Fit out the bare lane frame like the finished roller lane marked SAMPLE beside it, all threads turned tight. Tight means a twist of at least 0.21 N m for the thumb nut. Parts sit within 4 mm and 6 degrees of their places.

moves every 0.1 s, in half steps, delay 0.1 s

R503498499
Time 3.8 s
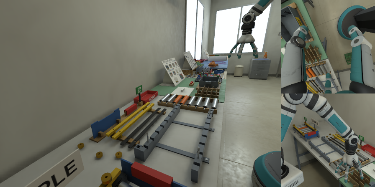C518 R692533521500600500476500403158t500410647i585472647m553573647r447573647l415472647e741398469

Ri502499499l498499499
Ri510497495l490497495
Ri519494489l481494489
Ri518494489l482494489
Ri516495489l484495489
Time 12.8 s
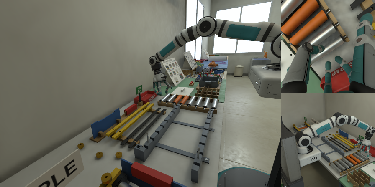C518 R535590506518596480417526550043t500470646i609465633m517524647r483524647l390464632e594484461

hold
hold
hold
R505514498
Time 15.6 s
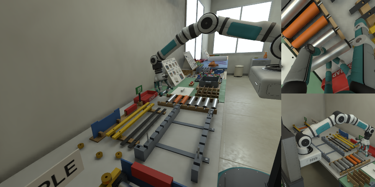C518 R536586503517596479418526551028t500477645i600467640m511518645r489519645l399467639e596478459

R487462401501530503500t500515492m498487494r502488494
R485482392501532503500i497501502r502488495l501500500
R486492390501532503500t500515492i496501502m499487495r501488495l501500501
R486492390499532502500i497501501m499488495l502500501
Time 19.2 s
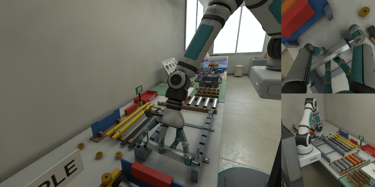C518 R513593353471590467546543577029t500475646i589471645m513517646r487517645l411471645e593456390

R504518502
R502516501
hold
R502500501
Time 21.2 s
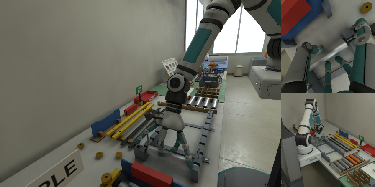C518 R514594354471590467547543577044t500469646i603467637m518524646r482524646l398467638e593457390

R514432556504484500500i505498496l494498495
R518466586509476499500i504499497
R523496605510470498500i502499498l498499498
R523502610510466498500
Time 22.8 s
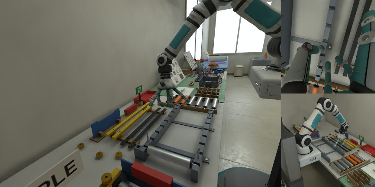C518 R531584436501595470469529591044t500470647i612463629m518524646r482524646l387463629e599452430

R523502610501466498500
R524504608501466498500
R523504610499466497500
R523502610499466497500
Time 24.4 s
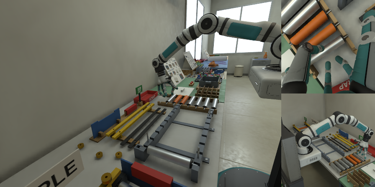C518 R545592500525593475420535548044t500470647i612463629m518524646r482524646l387463629e596480461

R506510496
R510530491
R514542487
R513542486
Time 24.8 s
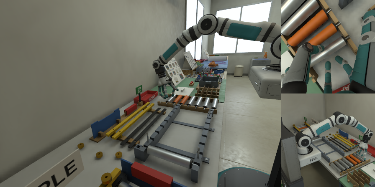C518 R546597499525593475420535548044t500470647i612463629m518524646r482524646l387463629e596481461

R508528490501502503500
R506512496
hold
R503498499
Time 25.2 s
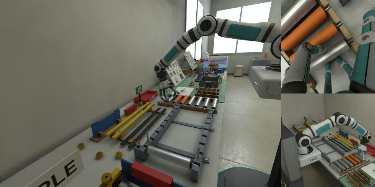C518 R547602498524594475420534549044t500470647i612463629m518524646r482524646l387463629e595482461

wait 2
Rt500502499m499500500r501499500
Rt500506499m497497500r503497500
Rt500505500
Rt500504500r503496500
Rt500502500m497497500
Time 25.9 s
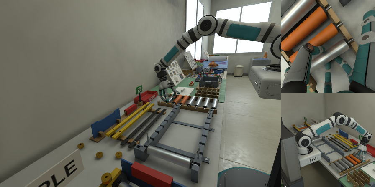C518 R547602498524594475420534549038t500474646i612463629m516522646r484522646l387463629e595482461

Rt500506497i499501501m497496498r503495498l502501502
Rt500515492i495502505m493490494r508489493l505502504
Rt500520489i494502505m491486491r510485490l506502505
Rt500517491i494502505m492488493r509486492l506502505
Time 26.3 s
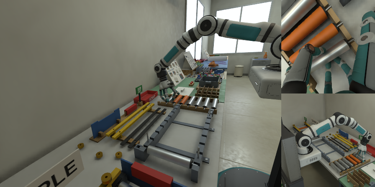C518 R547602497524594475420534549031t500477645i610464631m513520645r487520646l391464632e595482461

Rt500518490i494502505m493487493r508485492l506502505
R502494501t500519490i494502505l506502505
R503474499i494502504r507485492l506502505
R501446498i494502504m495487494r506485492l506502505
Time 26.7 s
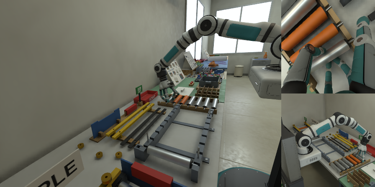C518 R547601498524594475420534549029t500477645i603467638m512519644r488519645l395466636e595482461

R500416496t500518490i495502503l506502504
R499402487500504500500t500517491i494502504m496487495r505486493l505502503
R494414456502516501500t500516491i494502503m497488495l503501502
R488438425504526502500r504486493l504502502
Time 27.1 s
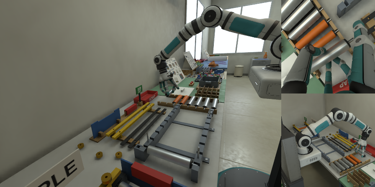C518 R547584495523594475421533551029t500477645i596469642m512519645r488519645l402468641e598472458

R484464404506532502500t500515492i497501501m497488495
R483482397506534502500i496501502m498489495r503487494
R481490395503536503500t500514492l504501502
R481490395503536503500r502487494l504501502
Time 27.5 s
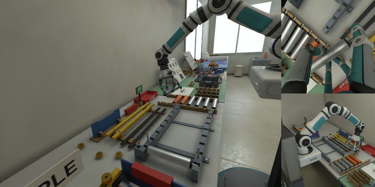C518 R543578475515595474435529570029t500477645i591471644m512519645r488519645l406470643e601458447

R481490395501536503500
R481490395501538503500
R481492396500538504500t500517491m499488495r503487493l502501501
R481490396498536504500
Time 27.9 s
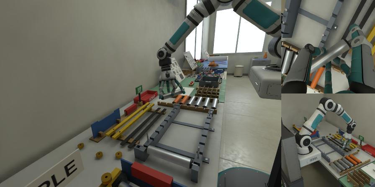C518 R538577452506596473456527586029t500477646i589471645m512519645r487519645l409471645e603450437

R483490395497536503500
R483490395497536503500r503486494
R483490395497536503500
R481490396497536503500t500518490m499487495r503485493
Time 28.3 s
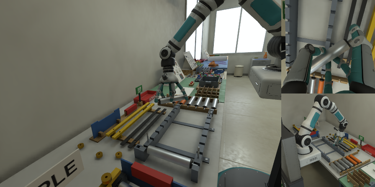C518 R533575430497596472479527594029t500477646i589471645m512518645r488518645l411471645e605445426

R481492396495536502500
R481490395494536504500
R483490395492536503500
R483490395492536503500t500517491m500487495r502485493
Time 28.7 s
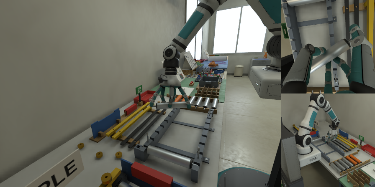C518 R529574407487595471504530595029t500477646i589471645m512518645r488518645l411471645e607442416

R483492397492536503500
R481490396490536502500
R481490396488534502500
R483494397488534502500m500488496r501485494
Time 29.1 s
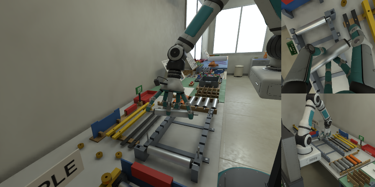C518 R524573385478593470529535589029t500476646i589471645m513518645r488518645l411471645e608440407

R485510407490532502500
R486530420490526502500
R492558451493516501500
R497574481t500516492m502488496r500486494
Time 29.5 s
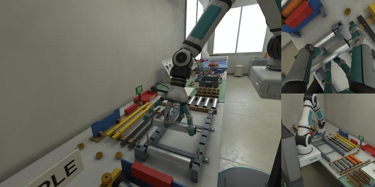C518 R520577366471591470547541578029t500476646i589471645m513518645r487518646l411471645e606443398

R503566499
R503546503t500515492m502489496r499487494
R504522502m503490497r499487495
R504506502499500502500r498488495
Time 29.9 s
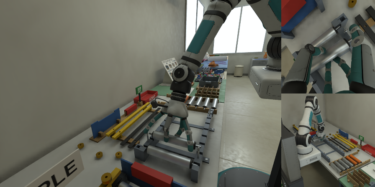C518 R520590365470591470548542577029t500476646i589471645m513518645r487518645l411471645e598450396

hold
hold
R503504499502502505500
R503512499503504508500
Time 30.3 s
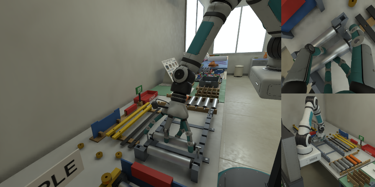C518 R520591365469590469547542577029t500476646i589471645m513518645r487518645l411471645e597451396

R506520500504504506500
R506522502503502503500
R504522502
R504520502t500516491r498487495
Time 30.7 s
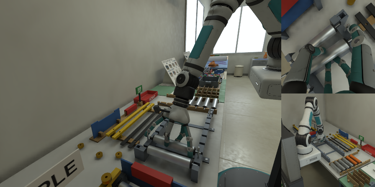C518 R520595365465590472547542577029t500476646i589471645m513518645r487518645l411471645e596452394

R504510502
R504502502
hold
Rt500518490m502489496r499486495
R502498501t500514493m501492497r499490496
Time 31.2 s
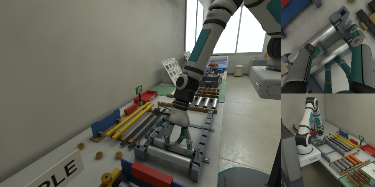C518 R520598365465590472547542577030t500476646i589471645m513518645r487518645l411471645e594454394

Rt500505498m501497499r500496499
Rt500499500m501500500r499500500
Rm501500500r499500500
Rt500499500m501501500r499501500
hold
Rt500498500m502502500r498502500
Rt500497500m503503500r497503500
Rt500498499m502502500r498502500
Rt500498500i512496493m502503501r498503501l489496494
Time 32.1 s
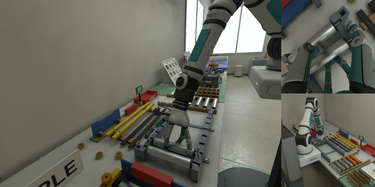C518 R520598365465590472547542577037t500472646i589471645m515521645r485521646l411471645e594454394

R504494502i517494489l485495491
R510474506i518494488m501502501r499502501l485495491
R517448511i512496491r499502500l493498495
R516422509i507498494m501501500l491498494
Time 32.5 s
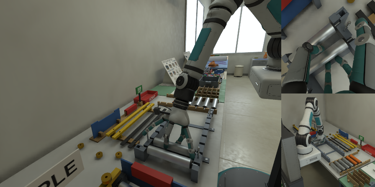C518 R520596365465590473547542577042t500470646i604466636m517523646r483523646l402468641e595453394

R510406506i504499497l490497492
R511412526503492499500l490496491
R517426557508480497500i501500499l492497492
R521454585510472496500i501500499
